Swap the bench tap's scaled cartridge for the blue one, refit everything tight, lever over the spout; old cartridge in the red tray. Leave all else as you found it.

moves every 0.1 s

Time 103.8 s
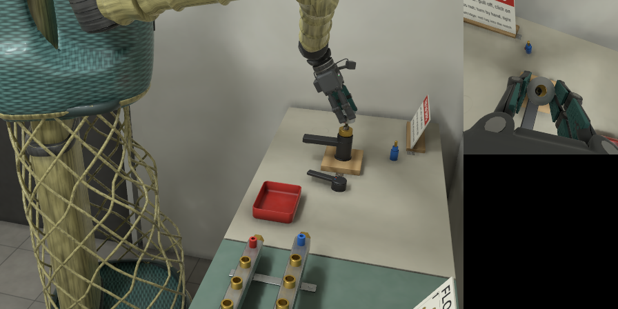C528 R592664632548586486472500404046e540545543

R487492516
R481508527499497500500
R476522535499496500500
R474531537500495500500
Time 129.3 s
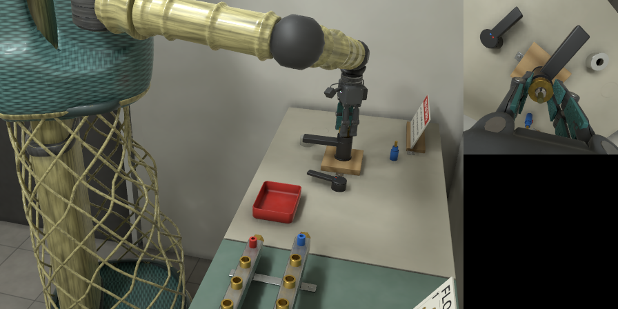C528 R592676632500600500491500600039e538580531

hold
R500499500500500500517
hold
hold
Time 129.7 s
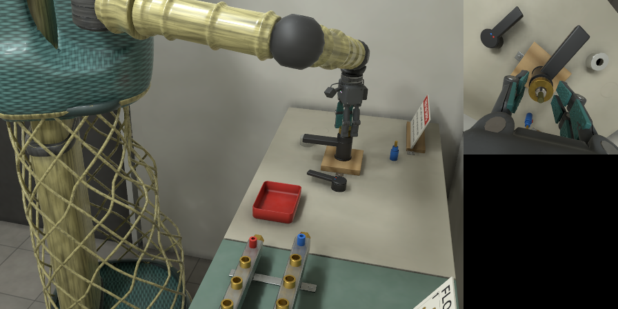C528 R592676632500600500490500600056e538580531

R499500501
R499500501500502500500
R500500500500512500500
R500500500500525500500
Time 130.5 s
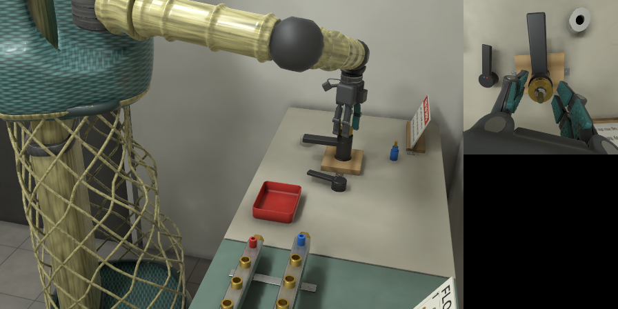C528 R592676631500600500568500574056e537581530

R500500500500553500500
R499500501500552500500e500503500
R500500501500552500500
R500500501500552500500e499506499
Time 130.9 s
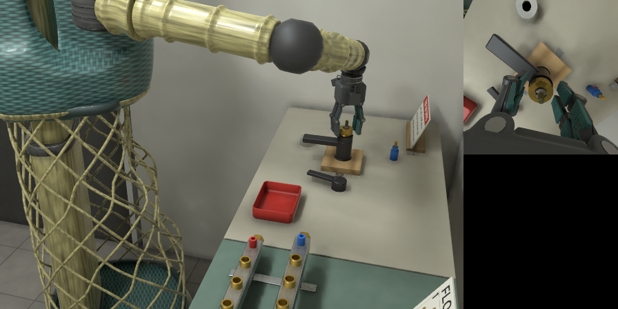C528 R592677632500600500600500504056e537582530

R500499501500552500500
R499500500500552500500
R499500500500552500500e499504499
R499500500500552500500
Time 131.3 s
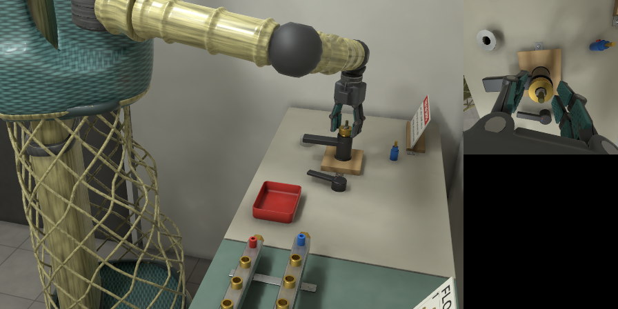C528 R592676632500600500573500432056e537584530

R500500500500553500500e499505499
R500499501500553500500
R500500501499552500500
R500499501499552500500e500505501
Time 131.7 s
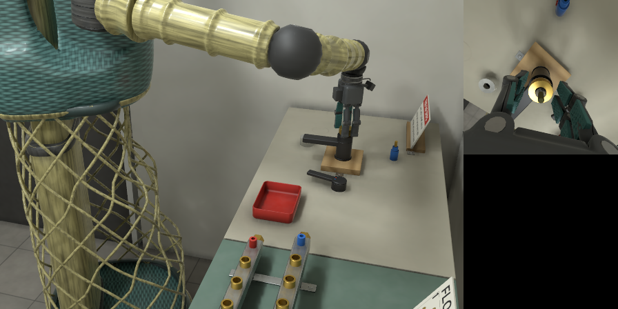C528 R592676632500600500503500400056e537585530

R500500500500552499500
R499500500500552499500
R499499500500552500500e499504499
R500500501500552500500
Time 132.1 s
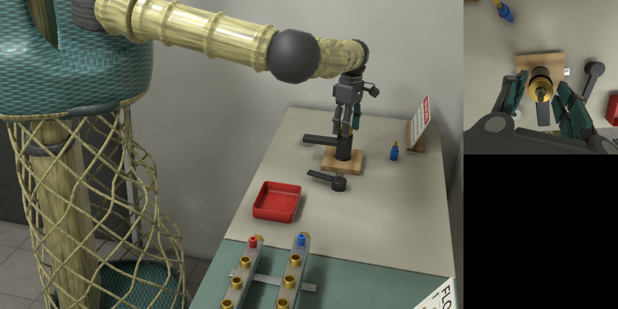C528 R592676632500600500432500427056e536587529

R500501500500547500500
R500500501500528500500
R499499500500510500500e499503499
hold
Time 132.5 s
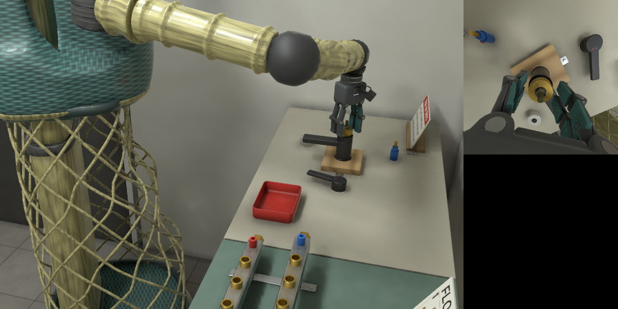C528 R592676631500600500410500455056e536589529

hold
R501500501500499500460
R500500501500499500460
R500500501500500500460
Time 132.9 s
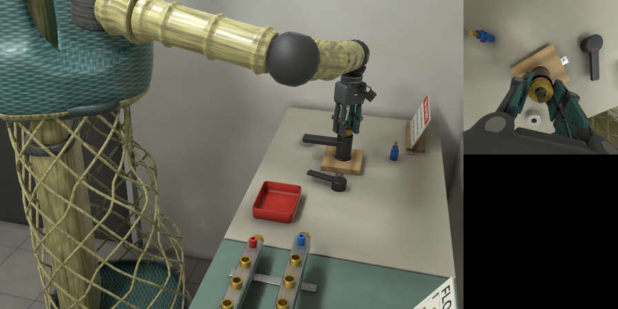C528 R592677632500600500411500455039e536589529

R500499500500500500461
R500499500500497499500
R500499500500487500500
R500499500500475500500
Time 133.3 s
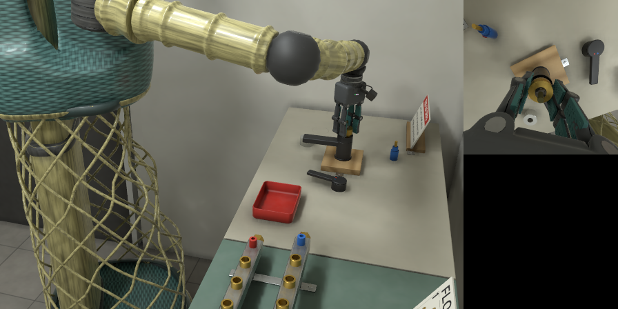C528 R592676632500600500418500443039e536589529

R500499501500462500500e500498500
R500499501500452500500
R500499500500448500500
R500499500500448500500e501498501
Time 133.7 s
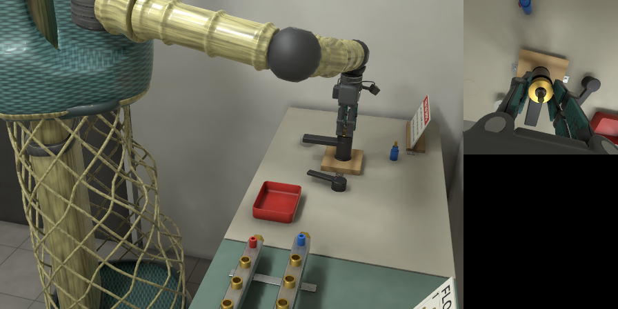C528 R592676632500600500465500406039e536587529

R500499500500448500500
R500499500500448500500
R500499500500448500500
R500499500500448500500e501496501
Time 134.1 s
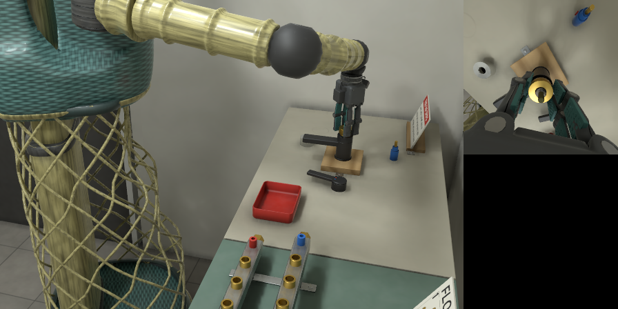C528 R592676632500600500541500409039e537585530

R500499500500447500500
R500499500500447500500e501497501
R500499500499448500500
R500499500499448500500e500498500
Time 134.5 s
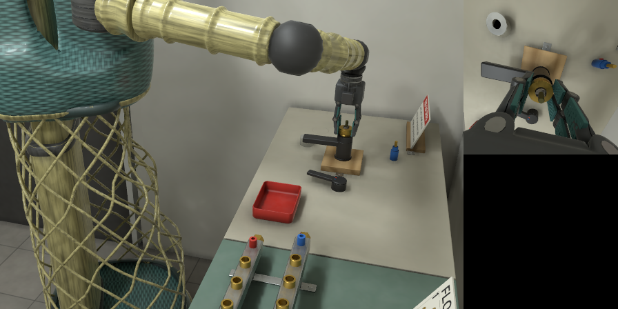C528 R592676632500600500597500475039e537583530

R500499500499448500500
R500499500499448500500
R500499500499448500500e502497503
R500498500499447500500
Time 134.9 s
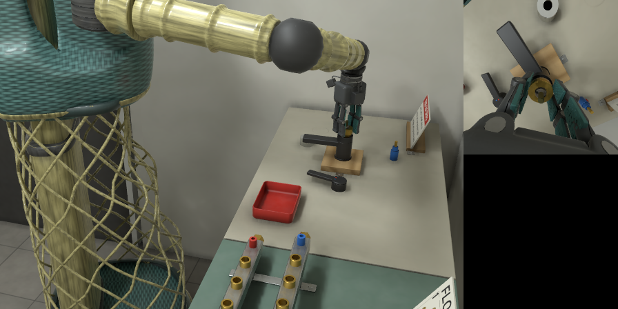C528 R592676632500600500586500550039e537582530

R500498500499447500500
R500497500499448500500e500497500
R500496500499448500500
R500495500499448500500
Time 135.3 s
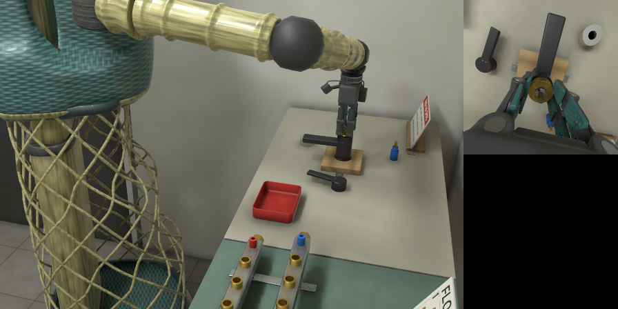C528 R592676632500600500525500597039e537581530

R500495501499453500500
R500496501500471500500e500500500
R500499500500490500500e500503500
hold
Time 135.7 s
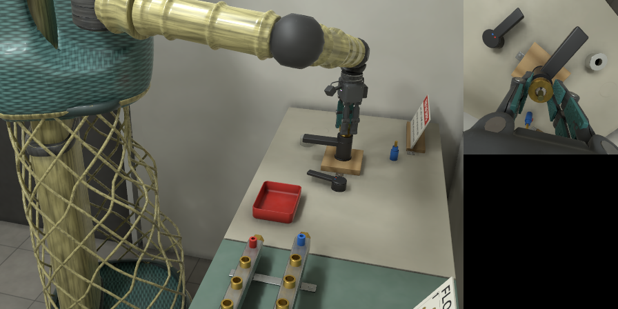C528 R592675631500600500490500599039e538580530

hold
R499499501
hold
R499499501
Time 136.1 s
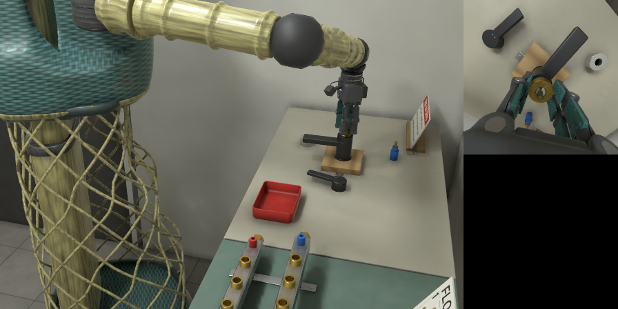C528 R592675632500600500490500600039e538580531

R499499501
hold
hold
R499489502
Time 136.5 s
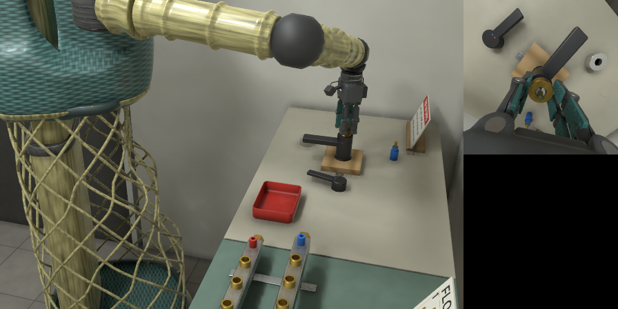C528 R592675632500600500490500600039e538580531

R499478502
R499471502
R498472503
R499481513500499500500
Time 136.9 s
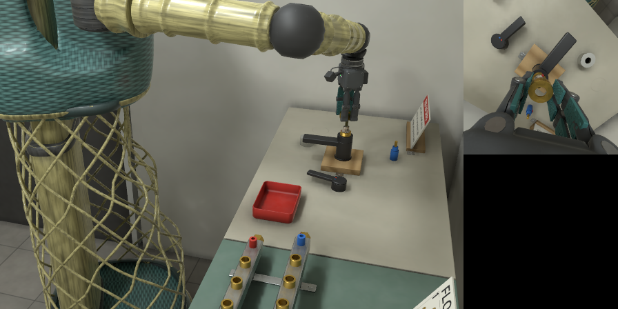C528 R592663633500600500490500600039e537574530

R500496525500498500500
R500512537500496500500e514509530
R499523543500495500500e515517536
R499530544500495500500e515521540
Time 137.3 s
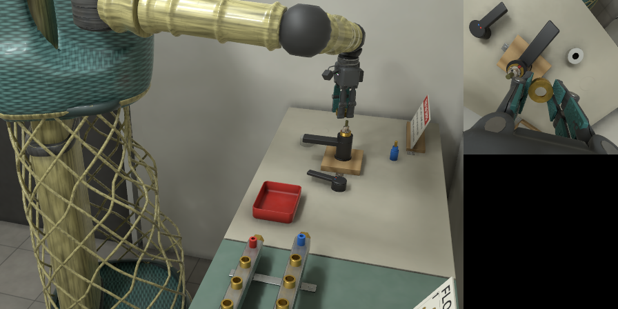C528 R592669649499600500484500599039e543577541

R499532542500495499500
R499537540500495499500
R499537539501494499500
R499541535501495500500
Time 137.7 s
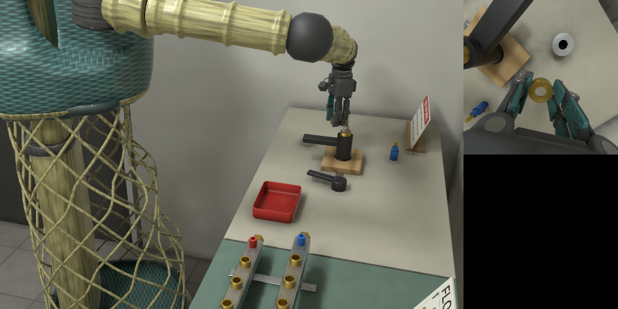C528 R591685666500600500476500597039e548586559

R499541530500496500500
R499536520500497499500e501525524
R499530510500498499500
R500522503
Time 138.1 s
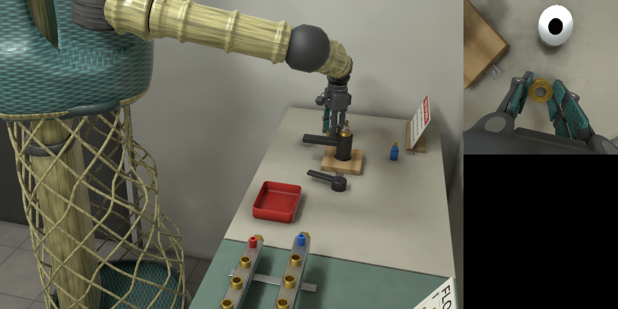C528 R591701674499600499473501596039e549596570

R501515500
R500507500
hold
R499500500
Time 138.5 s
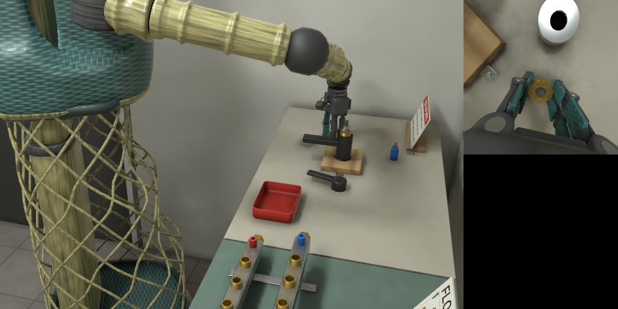C528 R591703674500600500473500596039e549598571

hold
hold
hold
R500501500
R500501499
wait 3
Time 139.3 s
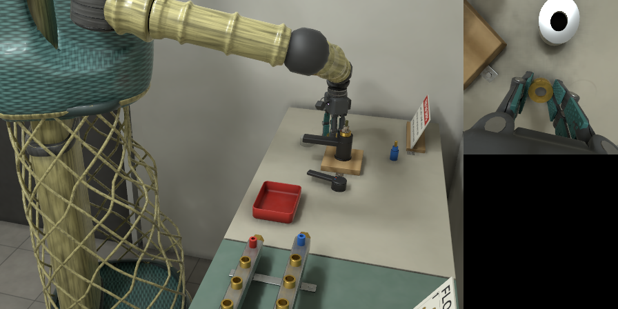C528 R591703674500600500473500596039e548598571

R500501500500500500521
R499500500
hold
R500498501
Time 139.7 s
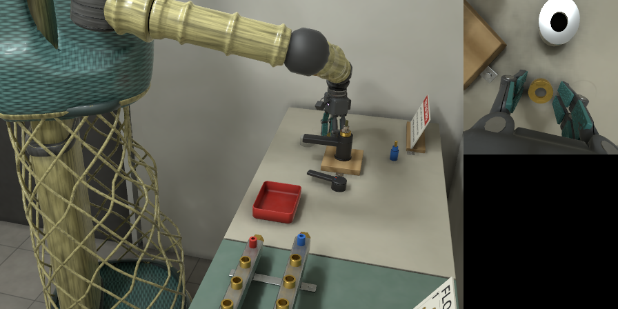C528 R591703674500600500473500596060e548598571

R500490501
R500479500500501500500
R500466496500505500500
R501456490500509500500
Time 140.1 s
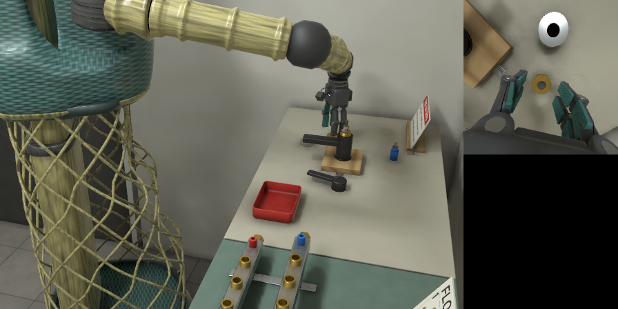C528 R591692672500600500477500597060e549593569

R500453483500512500500e499475476
R500455477500513500500e497476472
R501460471500514500500e494479467
R501463465500515501500
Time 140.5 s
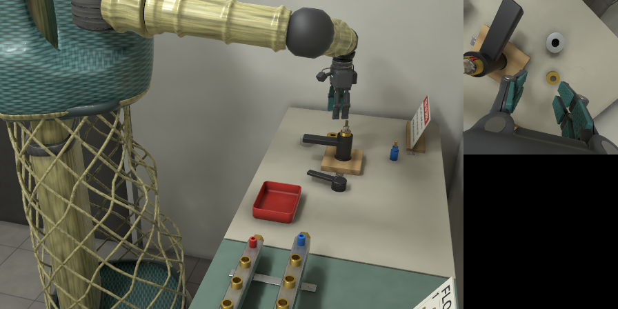C528 R591676664501600500495500600060e548583556

R501468460500516501500
R501474457499515501500
R501481454499514500500
R501488454500513500500e483495460
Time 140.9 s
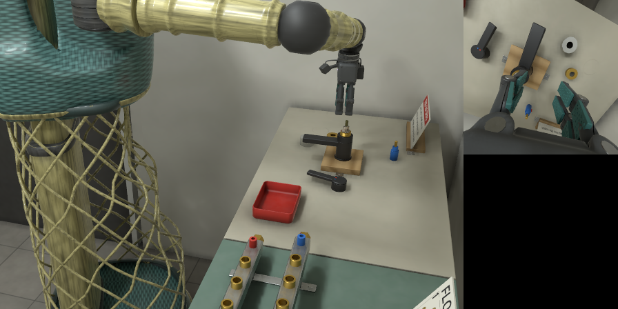C528 R592664645501600500517500599060e542575539

R501499460500510501500
R500511470500507501500
R500520484499504500500
R500523495499502500500
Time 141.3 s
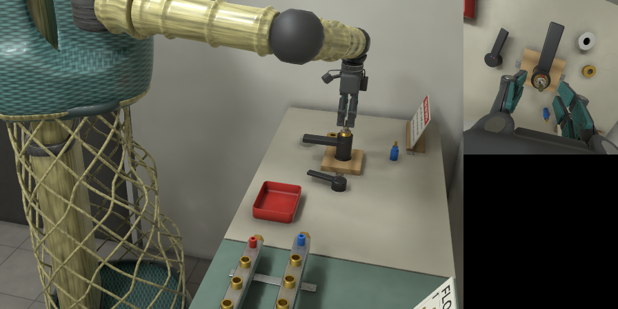C528 R592669631500600500529500596060e537577529

R500519501
R500515501
R499509500
hold
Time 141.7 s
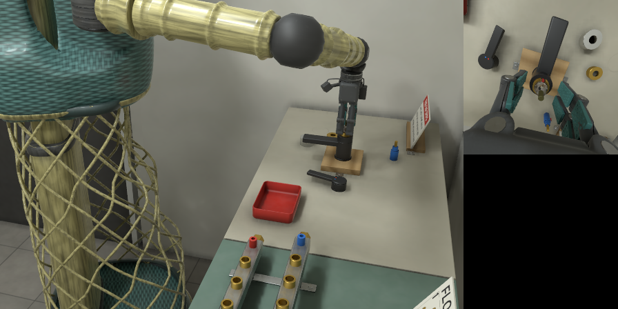C528 R592674631500600500529500596060e538580530

hold
R500499501
hold
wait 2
R500499501
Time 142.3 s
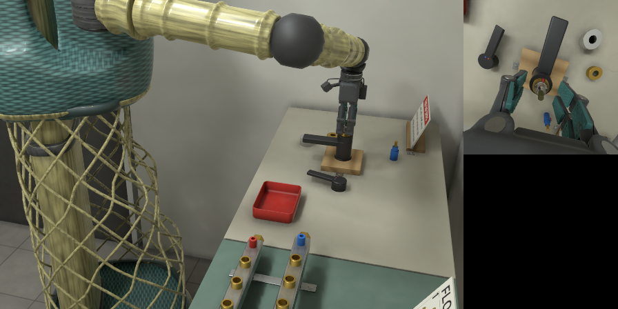C528 R592674632500600500529500596060e538580530

hold
R500499501
hold
hold
R500500500500500500460
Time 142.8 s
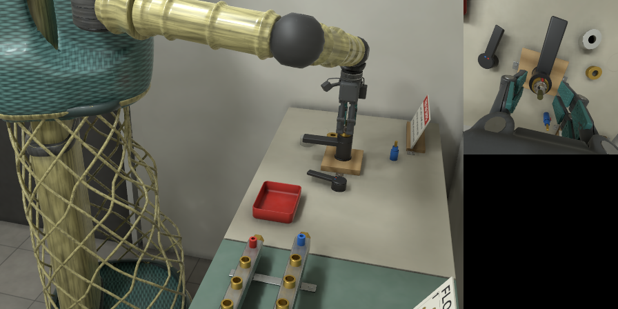C528 R592674632500600500529500596060e538579531

R500500500500500500460
R500500500500500500460
R500500501500500500463
hold
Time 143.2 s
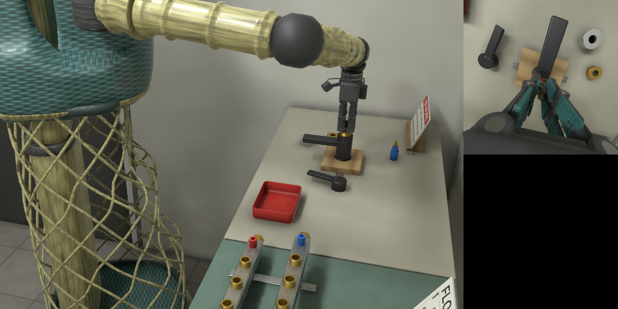C528 R592674632500600500529500596014e538580530

hold
hold
hold
R500493500
R500485500
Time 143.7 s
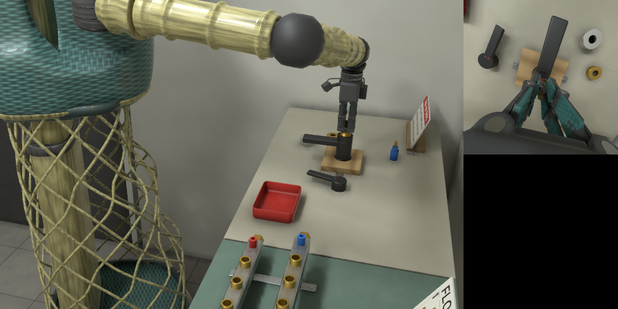C528 R592674632500600500529500596014e538579530

R500476500
R499470500
R495460496500501499500e495485490
R489459489
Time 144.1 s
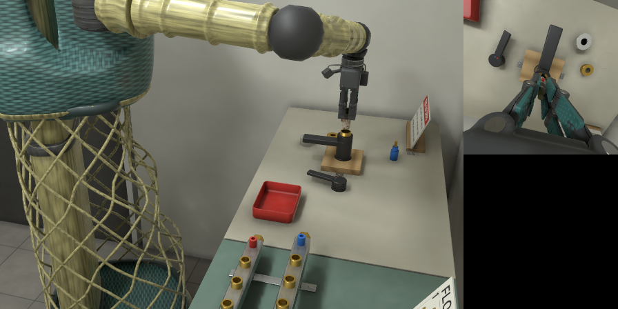C528 R591661630501600500530500596013e536575528

R478469476500503500500
R468489465500504501500
R463498459500505501500
R461501459500505501500e467501456
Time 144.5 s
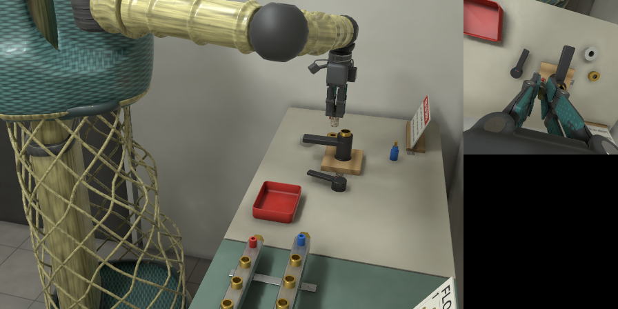C528 R578655615501600501535499593013e526570512

R461503459500506501500e466504458
R461507459499506501500e464504460
R462510459499506501500e463504463
R462513460500506501500e460506463
